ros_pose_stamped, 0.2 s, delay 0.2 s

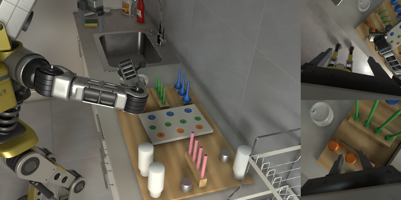R 501 -218 64, 40 8 -91, 21 -98 0, 47. L 401 -50 396, 0 0 -100, 0 -100 0, 110. Base. Camera -454 -1072 949, 63 51 -58, 64 -77 2
right_pose: {position: {x: 0.5012, y: -0.2183, z: 0.0642}, orientation: {x: -0.973, y: -0.104, z: -0.207, w: 0.021}}
right_gripper: {position: 0.0469}
left_pose: {position: {x: 0.4007, y: -0.0498, z: 0.3963}, orientation: {x: 1.000, y: 0.000, z: 0.000, w: 0.000}}
left_gripper: {position: 0.1100}
base: {forward: 0.0000, left: 0.0000, turn_left: 0.000}

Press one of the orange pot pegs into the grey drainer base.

right_pose: {position: {x: 0.5014, y: -0.2186, z: 0.0631}, orientation: {x: -0.972, y: -0.108, z: -0.207, w: 0.026}}
right_gripper: {position: 0.0379}
left_pose: {position: {x: 0.4007, y: -0.0496, z: 0.3962}, orientation: {x: 1.000, y: 0.000, z: 0.000, w: 0.000}}
